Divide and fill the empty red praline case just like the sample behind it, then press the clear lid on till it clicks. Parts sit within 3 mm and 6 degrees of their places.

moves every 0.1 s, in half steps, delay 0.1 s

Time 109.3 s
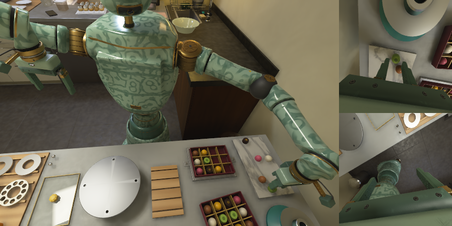C549 R403596357500600500401500514110e339553390 L606653298499600500401499488034e589592367

hold
hold
hold
L498510499
L499520497
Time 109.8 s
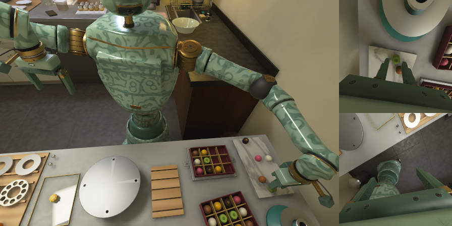C549 R403596357500600500401500514110e339553390 L606653298500600500401500488034e589592368

L499520497
L500514500
L499508502
hold
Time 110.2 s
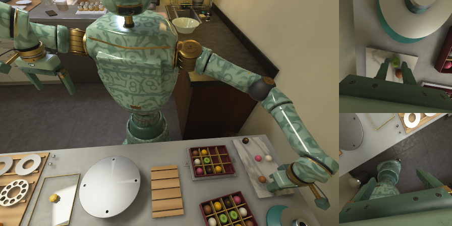C549 R403596357500600500401500514110e339553390 L606657297500600500401500488034e589593367

hold
hold
L500498500500498500497
hold
L499498502500500500497
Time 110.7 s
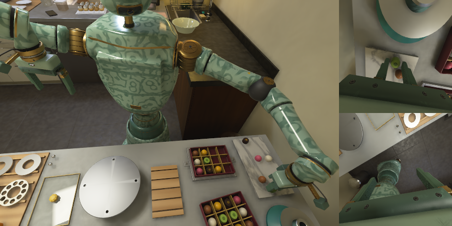C549 R403596357500600500401500514110e339553390 L606658297500600500401500488030e589593367

hold
L502500501500500500497
hold
L500500500500500500497
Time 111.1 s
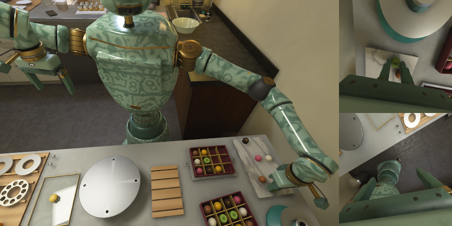C549 R403596357500600500401500514110e339553390 L606658297500600500401500487025e589593367

hold
L499492502
L497480501
L484466509
L459458526
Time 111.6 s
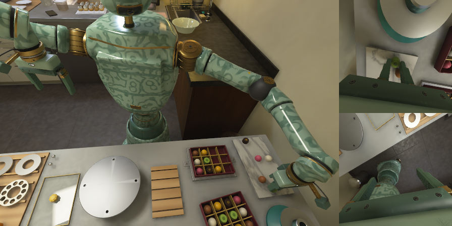C549 R403596357500600500401500514110e339553390 L606656297500600500401500487024e589593367

L434464539
L416480549
L408494553
L405500556
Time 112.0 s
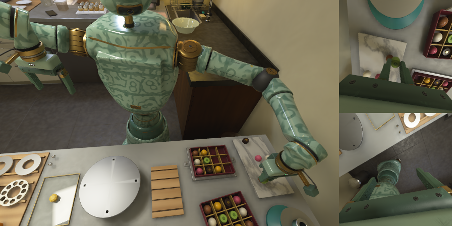C549 R403596357500600500401500514110e339553390 L593649304500600500401500487024e594589376

L405500556
L402500557
L405500556
L405502554
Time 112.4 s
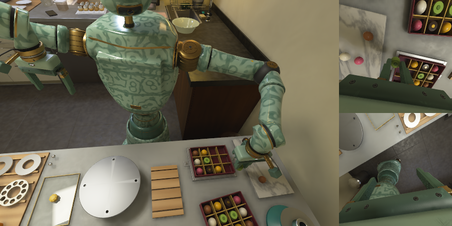C549 R403596357500600500401500514110e339553390 L573649316501600500401500487024e597587384

L421514545
L452534528
L476540515
L492532506
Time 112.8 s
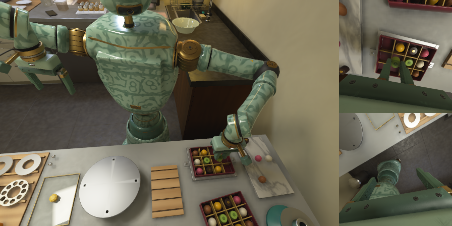C549 R403596357500600500401500514110e339553390 L557653325500600500401500487024e597588384

L497520501
hold
hold
L500500500
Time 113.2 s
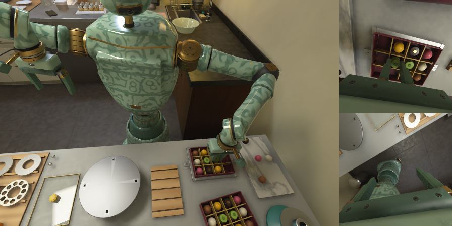C549 R403596357500600500401500514110e339553390 L556658326500600500401500487024e596589383

hold
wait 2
L499500502500500500509
hold
hold
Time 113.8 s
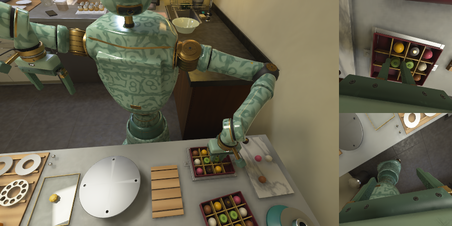C549 R403596357500600500401500514110e339553390 L556658326500600500401500487033e596589383

L500498500
L502492501
L504480501
L515468511
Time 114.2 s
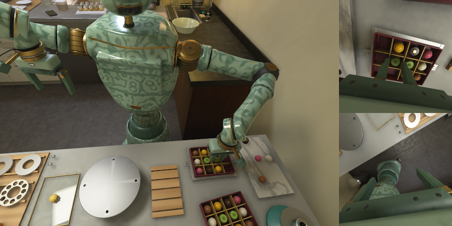C549 R403596357500600500401500514110e339553390 L556657326500600501401500487033e596589383

L538460526
L565468539
L581484549
L588496553
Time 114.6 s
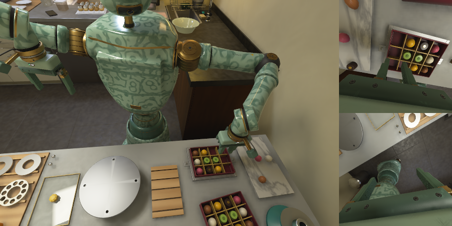C549 R403596357500600500401500514110e339553390 L566650332500600500401500487033e599583392

L591498554
L588498553e498470575
L588500553e494474568
L577502547e493480552
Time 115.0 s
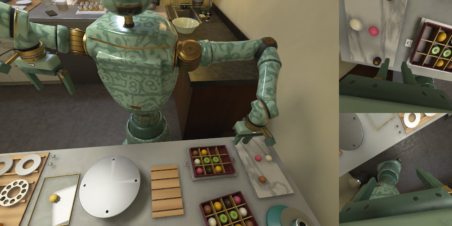C549 R403596357500600500401500514110e339553390 L585650344499600500401499487033e599575409

L559504537e493486538
L538508524
L518514510
L506514502
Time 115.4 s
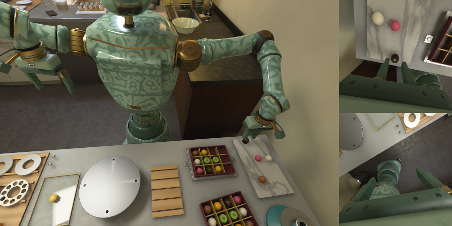C549 R403596357500600500401500514110e339554390 L596651351499600500401499487033e598572418

L500508500
hold
hold
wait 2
L499510502
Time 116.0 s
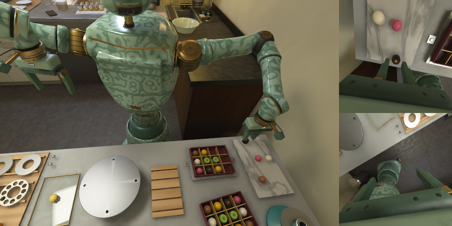C549 R403596357500600500401500514110e339554390 L597653351500600500401500487033e598573418

L497520503
L497522501
L500516500
hold
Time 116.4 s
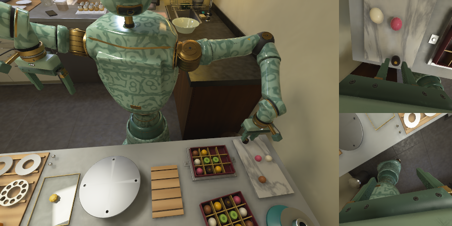C549 R403596357500600500401500514110e339554390 L596656351500600500401500487033e598573417

L499502502
hold
hold
L500500500500500500497
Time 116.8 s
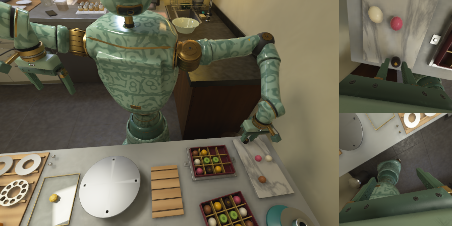C549 R403596357500600500401500514110e339554390 L596658351500600500401500487033e598573416

hold
L500498500500500500497
hold
L500500500500500500497
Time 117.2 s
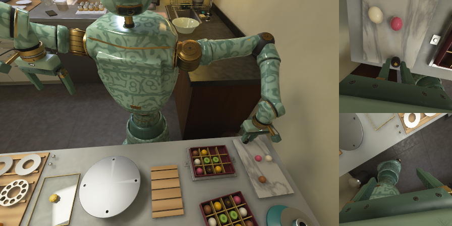C549 R403596357500600500401500514110e339554390 L596658351500600500401500487027e598574416

hold
L499500502500500500497
hold
L500498500
L500486500
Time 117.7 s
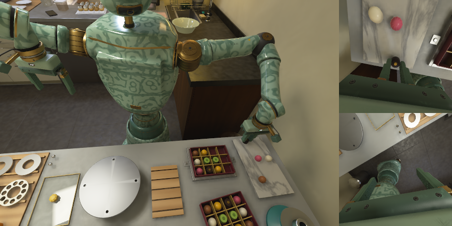C549 R403596357500600500401500514110e339554390 L596658351500600500401500487024e598573416

L494474498
L471462492
L445460481
L421474473e505514472
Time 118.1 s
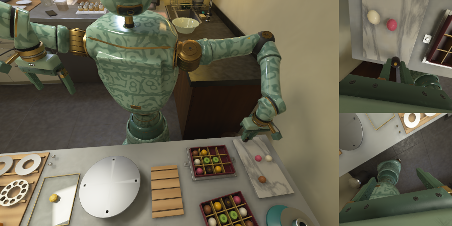C549 R403596357500600500401500514110e339554390 L592651349500600500401500487024e598572417

L405490468e509524456
L400496464e509528444
L400498464
L400502466
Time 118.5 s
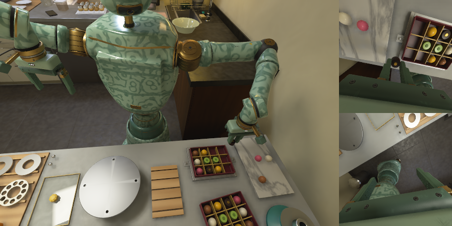C549 R403596357500600500401500514110e339553390 L569649341500600501401500487024e600578404

L405508468
L434524477
L465538490
L488536498
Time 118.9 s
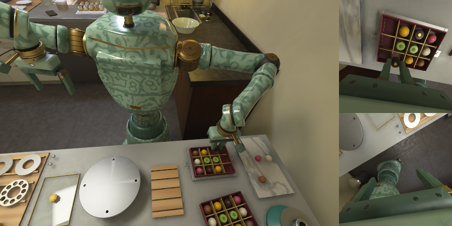C549 R403596357500600500401500514110e339553390 L555653336500600501401500487024e599584392

L498526499
L500514500
hold
hold
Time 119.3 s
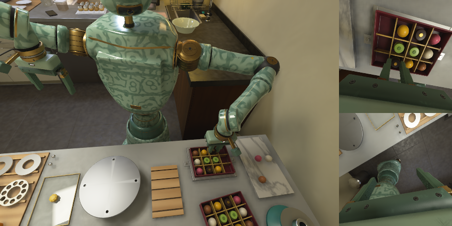C549 R403596357500600500401500514110e339553390 L554658335500600501401500487024e598585390

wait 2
L500500500498500499509
hold
L499500502500500500500
hold
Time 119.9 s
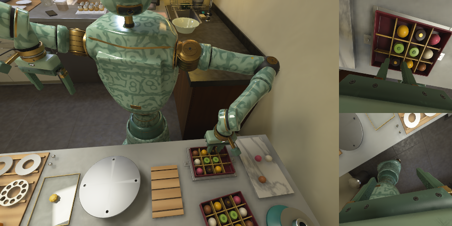C549 R403596357500600500401500514110e339553390 L554658335500600500401500487033e598585390

L502492501
L502480501
L513470492
L533462477
